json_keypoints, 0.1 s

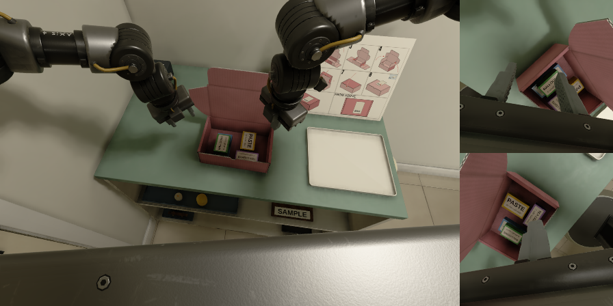R 475 -154 238, 15 -4 -99, -85 -52 -11, 0. L 562 116 181, 29 -13 -95, 38 -89 23, 57. Base. Camera 115 -5 727, 49 -3 -87, -6 -100 0
{"right": {"points": [456.5, -149.1, 356.8, 483.2, -148.3, 239.4, 466.3, -158.7, 237.2]}, "left": {"points": [527.3, 131.6, 295.1, 576.4, 81.9, 190.1, 547.0, 150.8, 172.1]}, "base": [0.0, 0.0, 0.000]}

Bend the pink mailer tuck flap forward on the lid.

{"right": {"points": [483.3, -154.8, 392.8, 511.4, -155.2, 275.7, 492.5, -161.2, 272.9]}, "left": {"points": [582.2, 143.9, 314.6, 637.3, 90.9, 211.2, 580.6, 159.8, 187.0]}, "base": [0.2, 0.0, 0.000]}
